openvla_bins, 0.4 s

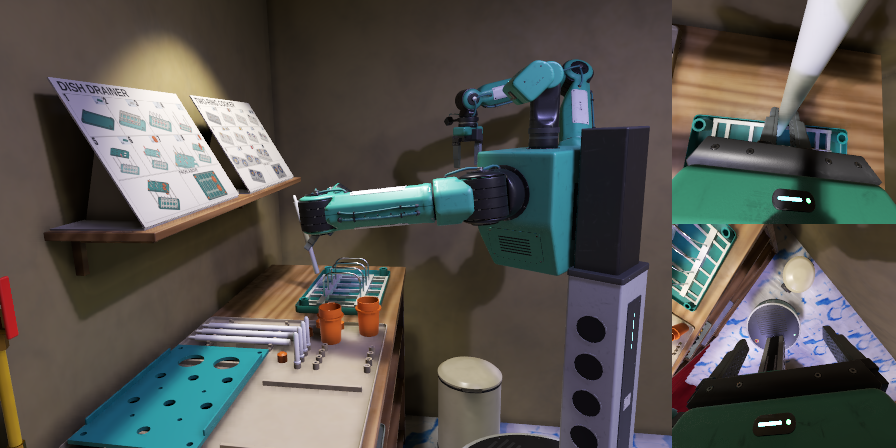R 448 -208 1621, 4 98 19, 75 -16 64, 110. L -92 74 1639, -53 79 30, 25 -19 95, 17. Base. Camera 546, -4 -98 -19

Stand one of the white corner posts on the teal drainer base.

128 128 128 128 128 128 255 155 107 196 134 116 154 22 128 128 128
